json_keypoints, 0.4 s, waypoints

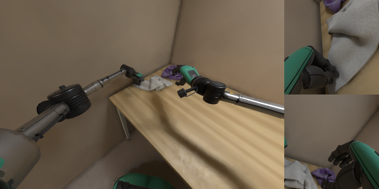R 597 -102 194, 62 25 -74, 69 28 67, 44, tips 15 18 124, 21 76 126, 4 76 125, -13 77 121, -27 78 109. L 730 144 19, 12 12 -99, -88 46 -5, 0, tips 13 -56 120, 22 -50 126, 4 -41 120, -13 -47 122, -28 -49 110. Base. Head 9 38. Camera 138 13 500, 70 12 -70, 15 -99 -2
{"right": {"points": [521.8, -131.3, 282.9, 574.7, -110.5, 172.5, 618.5, -92.7, 215.3], "thumb": [14.8, 17.5, 124.3], "index": [21.1, 76.3, 125.6], "middle": [4.1, 76.2, 125.4], "ring": [-12.6, 77.0, 121.3], "little": [-27.4, 78.5, 109.1]}, "left": {"points": [715.9, 128.8, 137.3, 721.1, 148.2, 18.6, 738.8, 139.0, 19.6], "thumb": [13.4, -56.0, 120.0], "index": [22.1, -49.9, 125.5], "middle": [4.4, -40.6, 120.4], "ring": [-12.7, -46.9, 121.5], "little": [-28.0, -49.1, 109.6]}, "base": [0.0, 0.0, 0.000], "head": [0.150, 0.659]}

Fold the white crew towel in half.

{"right": {"points": [522.4, -131.3, 282.5, 575.1, -110.6, 172.0, 619.2, -92.7, 214.9], "thumb": [14.6, 17.4, 124.3], "index": [21.0, 76.6, 125.5], "ring": [-12.6, 77.1, 121.3], "little": [-27.4, 78.6, 109.1]}, "left": {"points": [709.9, 135.0, 149.0, 707.5, 153.1, 28.8, 741.7, 135.8, 31.7], "thumb": [15.1, -25.0, 124.0], "index": [21.6, -70.1, 125.9], "middle": [3.7, -69.8, 125.0], "ring": [-12.9, -71.4, 121.7], "little": [-28.1, -74.1, 109.6]}, "base": [-0.1, 0.0, 0.000]}
